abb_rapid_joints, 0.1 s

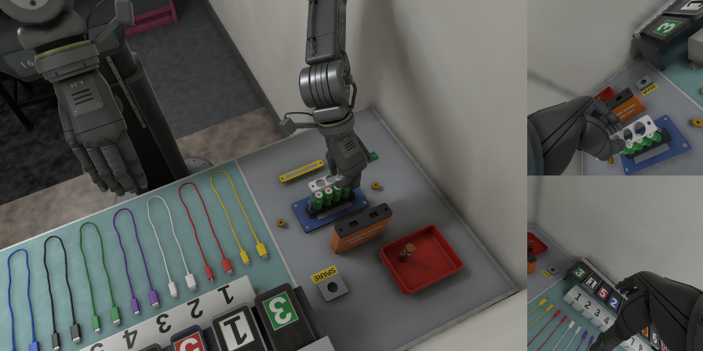R joints 137 5 -113 101 -84 67 -87, 468 74 380, 0 0 -100, 100 0 0, 81, tips 13 -10 103, 18 89 104, 3 90 105, -11 90 102, -24 88 86. L joints 59 76 -72 106 57 -59 48, 498 393 134, -13 -1 -99, -97 -20 13, 11, tips 10 -26 104, 20 -48 105, 5 -51 104, -8 -35 48, -18 -34 44. Torso joints 783. Base. Camera 805 147 774, -50 16 -85, 39 92 -6
T_ROB_R: MoveAbsJ [136.9,4.9,-113.0,101.1,-83.9,66.6,-87.0], vmax, fine, tool0;
T_ROB_R: g_MoveTo 80.6;
T_ROB_R: Set_thumb [12.5,-10.4,103.3];
T_ROB_R: Set_index [17.8,89.0,104.3];
T_ROB_R: Set_middle [3.3,89.6,105.3];
T_ROB_R: Set_ring [-10.6,89.9,102.2];
T_ROB_R: Set_little [-23.7,87.8,85.8];
T_ROB_L: MoveAbsJ [58.7,76.5,-71.7,106.0,57.4,-59.5,48.4], vmax, fine, tool0;
T_ROB_L: g_MoveTo 10.8;
T_ROB_L: Set_thumb [9.8,-26.4,103.6];
T_ROB_L: Set_index [19.8,-48.2,104.7];
T_ROB_L: Set_middle [4.8,-51.5,103.9];
T_ROB_L: Set_ring [-8.3,-34.7,47.9];
T_ROB_L: Set_little [-18.0,-33.6,43.6];
Set_torso [783.1];
Set_base [0.0,0.0,0.0];

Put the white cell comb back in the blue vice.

T_ROB_R: MoveAbsJ [136.8,4.9,-113.0,101.0,-83.9,66.6,-87.1], vmax, fine, tool0;
T_ROB_L: MoveAbsJ [58.3,76.2,-71.9,105.6,56.9,-58.9,48.6], vmax, fine, tool0;
T_ROB_L: g_MoveTo 0.0;
T_ROB_L: Set_thumb [14.9,-47.2,95.1];
T_ROB_L: Set_index [18.4,-38.8,100.5];
T_ROB_L: Set_middle [4.5,-43.7,100.3];
T_ROB_L: Set_ring [-8.4,-34.4,48.3];
T_ROB_L: Set_little [-17.7,-33.6,43.7];
Set_base [0.0,-0.1,0.0];
